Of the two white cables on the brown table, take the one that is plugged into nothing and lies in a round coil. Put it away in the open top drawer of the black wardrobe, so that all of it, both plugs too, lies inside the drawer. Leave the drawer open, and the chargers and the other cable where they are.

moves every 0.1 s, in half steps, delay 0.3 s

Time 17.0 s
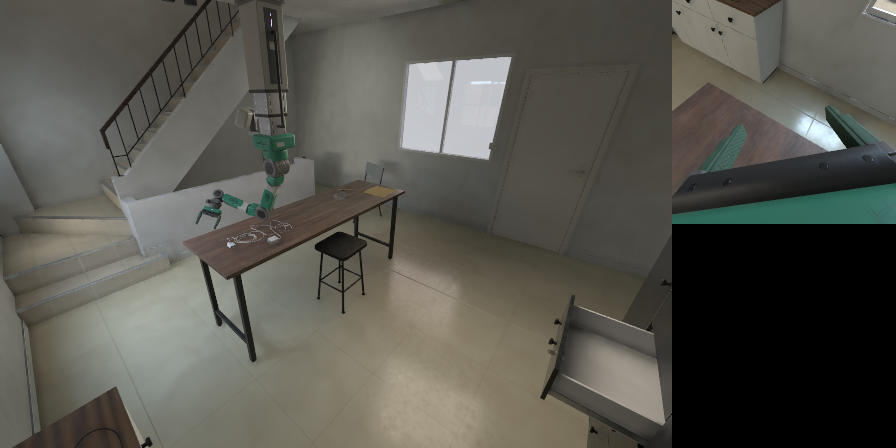C526 R283700667476563426404472508110e379683688

hold
R507504505500508498500
R518510514501520494500
R529516522501530490500
R534518526500536488500
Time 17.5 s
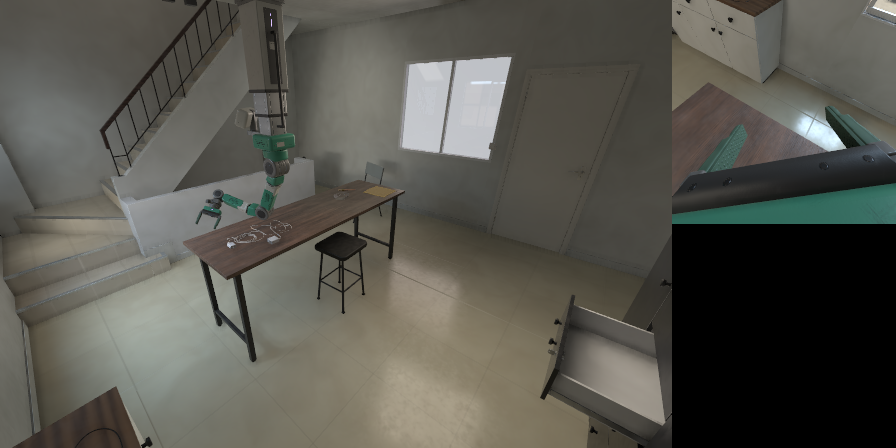C526 R283700668475563426404473509110e379683688

R536520528500538488500
R536520528500540486493
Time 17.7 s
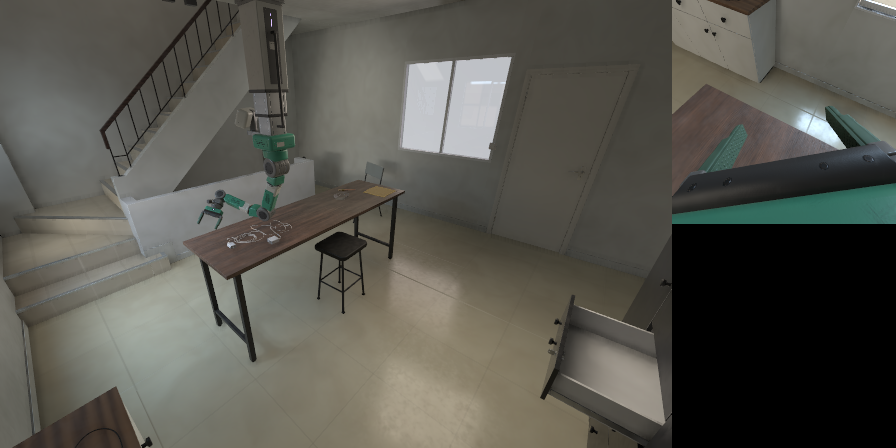C526 R286702670470564429405476519110e384685685

R536520528500538486500
R536520530502538486490
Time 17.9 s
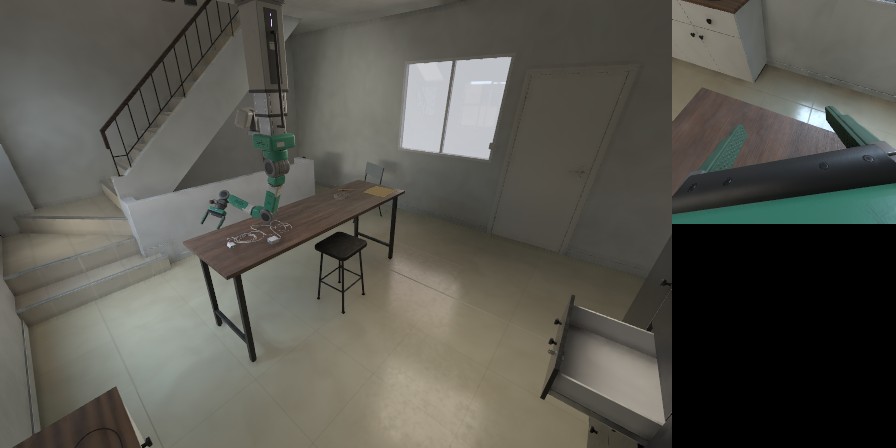C526 R290704672464565434407480531110e390688682

R538520529502538488500
R536520530502540488494
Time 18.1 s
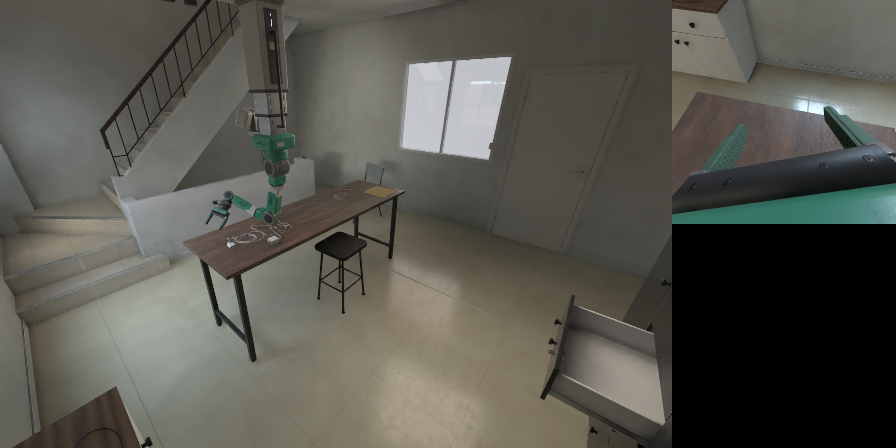C526 R293706675458567439411484544103e394689678

R536520530500540488500
R538520529500538486494
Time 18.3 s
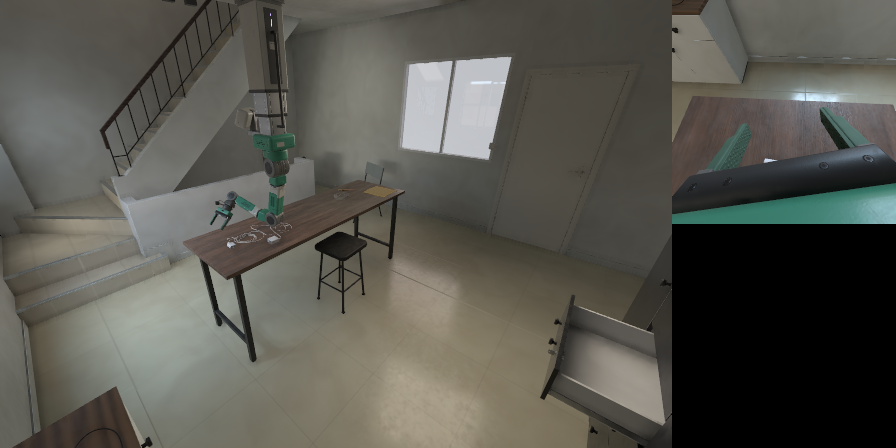C526 R297708678453570446417488555096e399691674

R538520529500538486500
R538520529502538486493
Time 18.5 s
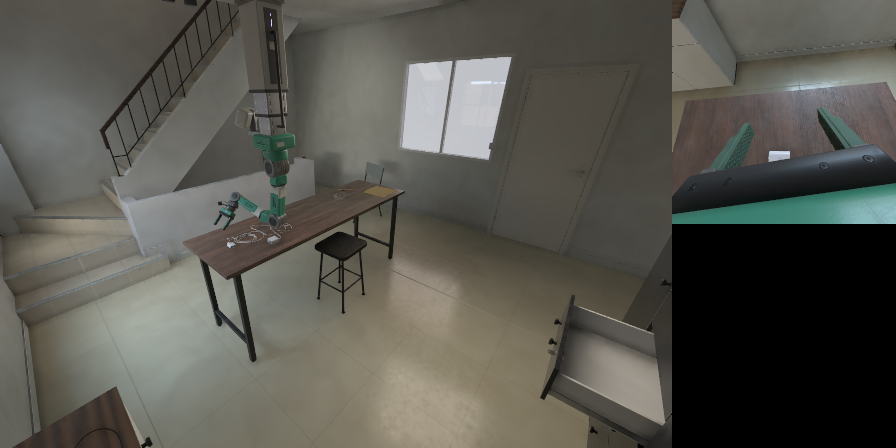C526 R301710681449572453426491566090e404691670

R540522529502540488500
R538520531502540488494
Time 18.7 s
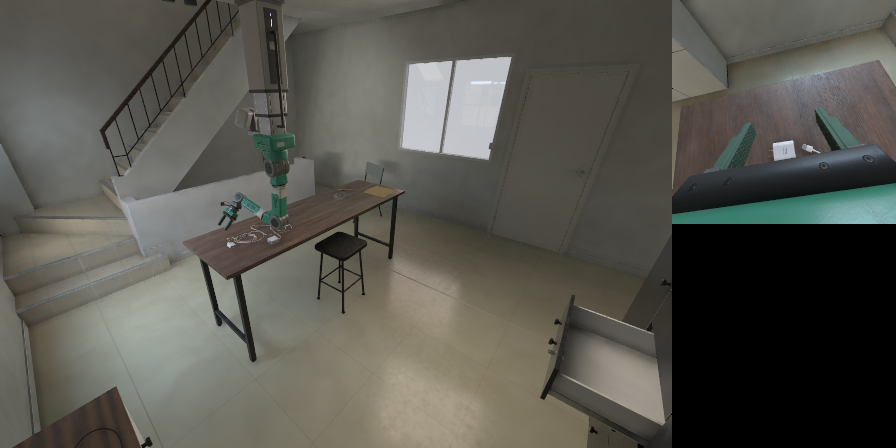C526 R305712684447574459435495575084e408692666

R540520531502540488500
R540520531500538486494
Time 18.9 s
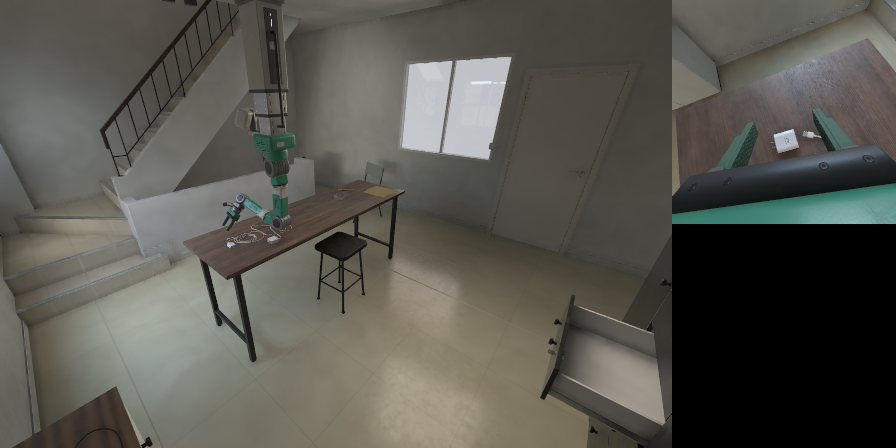C526 R309714687445577467445497584077e412692662

R542524529500538486500
R540526529502538488495
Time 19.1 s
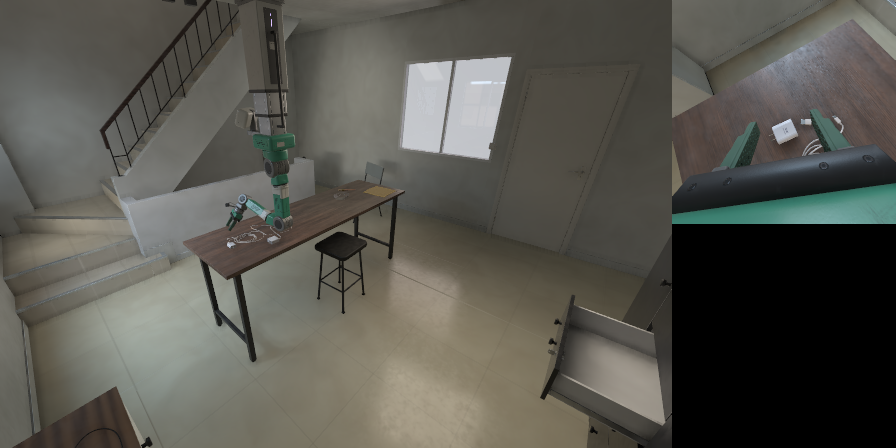C526 R312715690445579473455498589071e413691660

R538530525502538488500
R534532526502540486500
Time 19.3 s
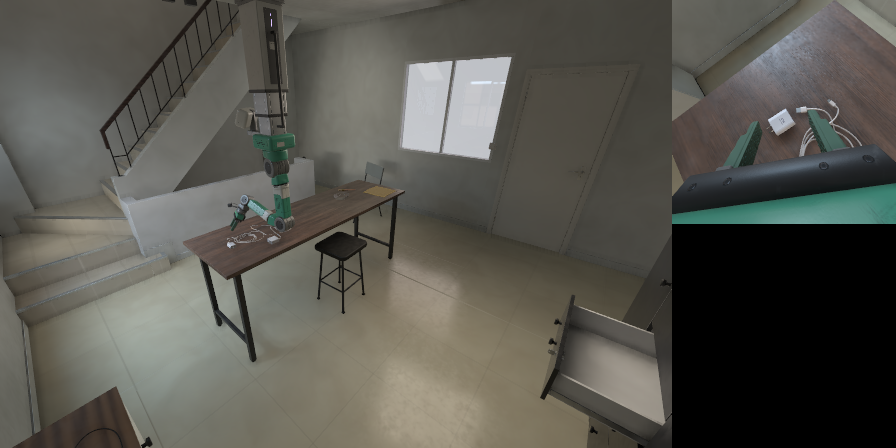C526 R317718694446582483470501595065e418691656

R527540523500540486500
R520546517500540488500
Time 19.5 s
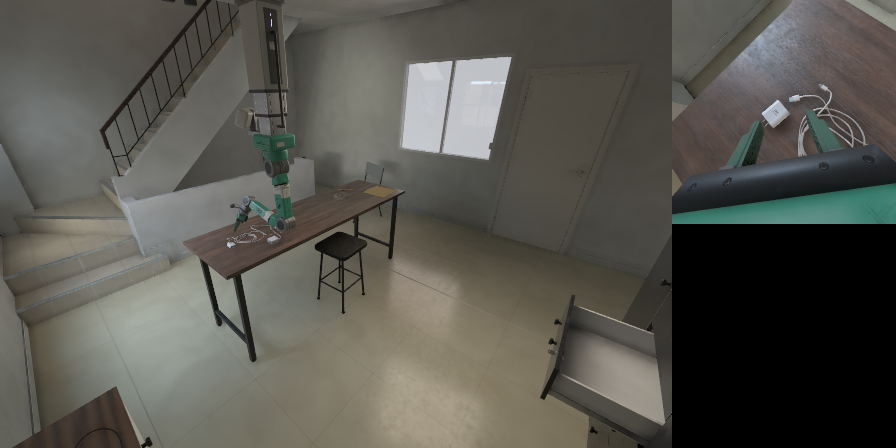C526 R321721696447585490483501599060e420690652

R513552510502534488500
R506554503503526490500
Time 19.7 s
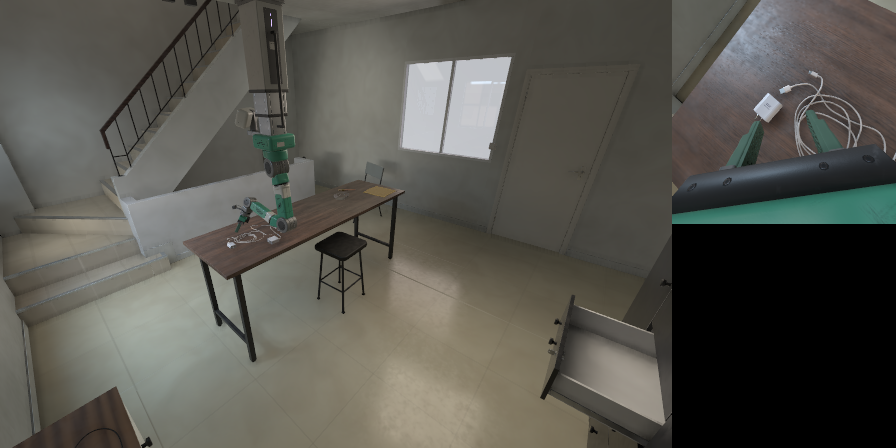C526 R323723698450587496494501600060e421690651

R504548501501516494500
R502532500500508498500
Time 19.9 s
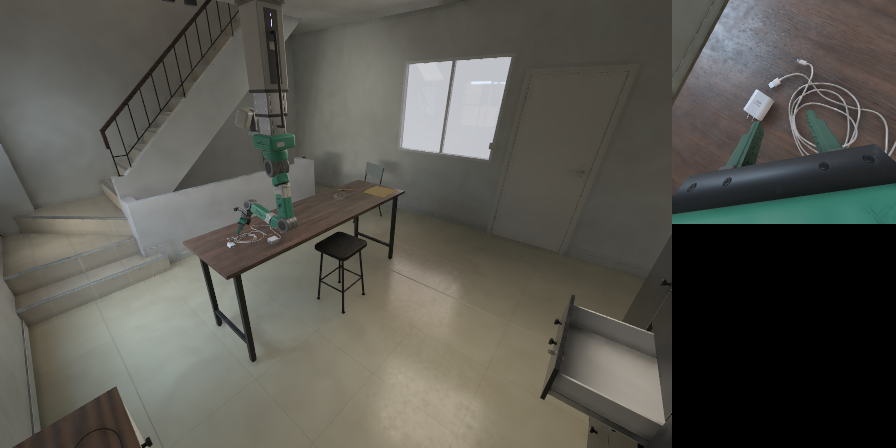C526 R325730700455589504510501600060e422689648

R500514502
hold
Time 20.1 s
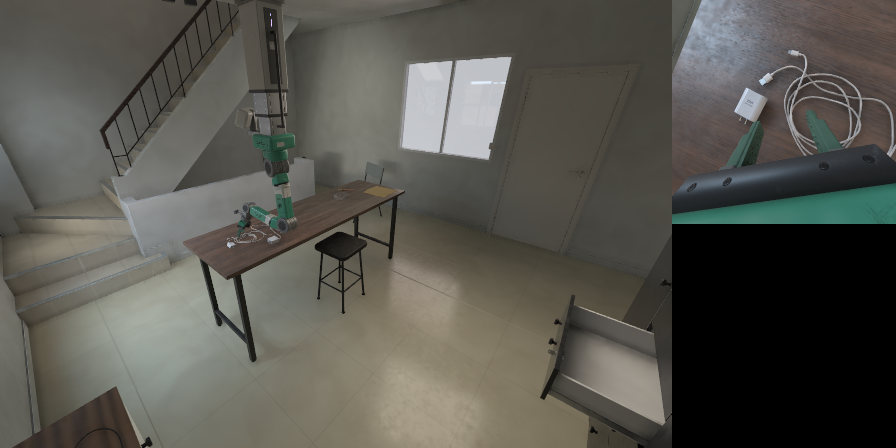C526 R326735700457590507516500599060e422689648

R500500500
hold
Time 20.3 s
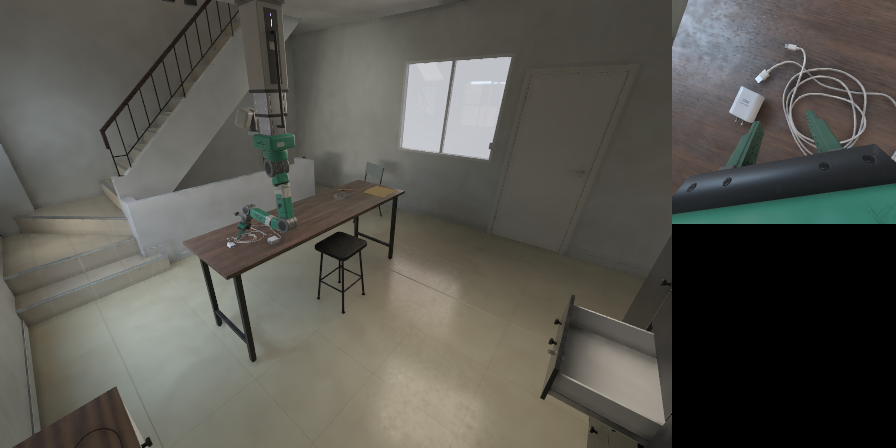C526 R326737700458590507518500598060e422689648

hold
R498526502500490500485
R497552504500482500500
R497560504500484500500
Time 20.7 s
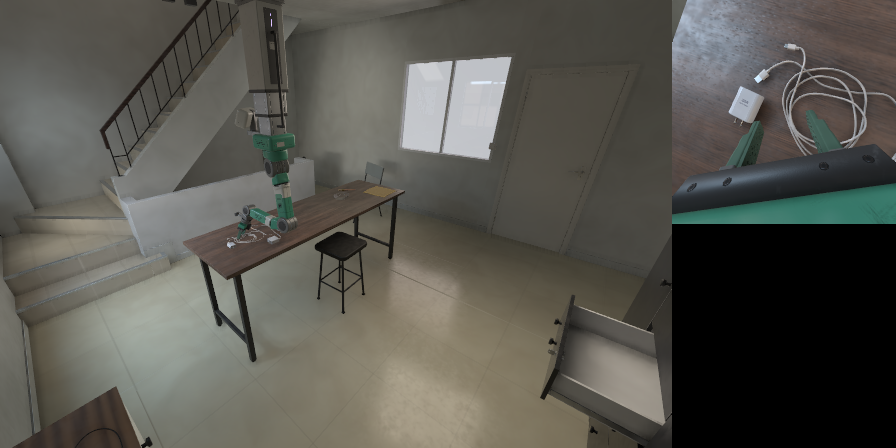C526 R326737700457590507517500598060e423689647

R498550502500490500500
R500536500
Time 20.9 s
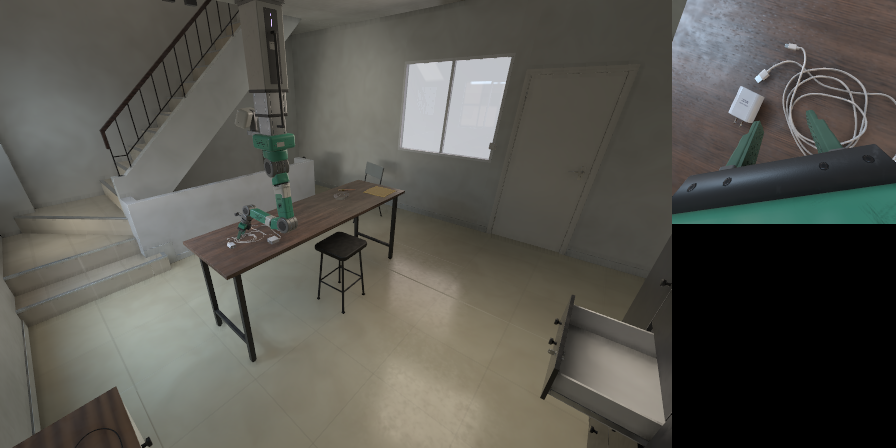C526 R325740700457590506513500599050e422689649

R500526502
R500514500
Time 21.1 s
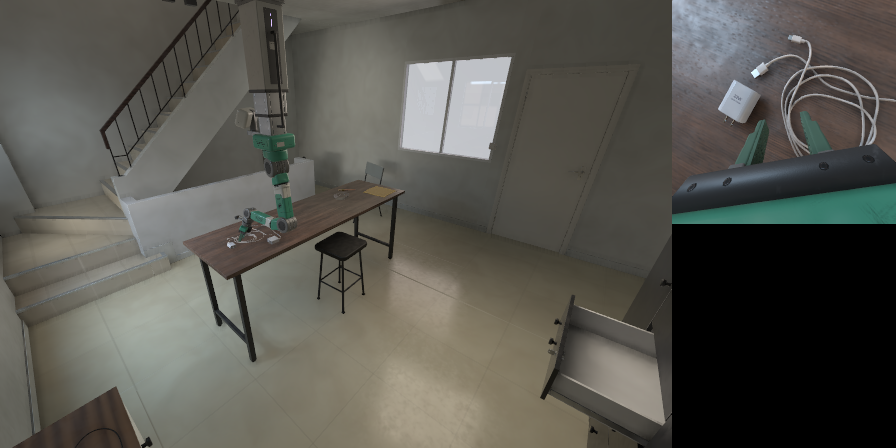C526 R325745701457590504509500600045e422689649

hold
R500508500500500500500
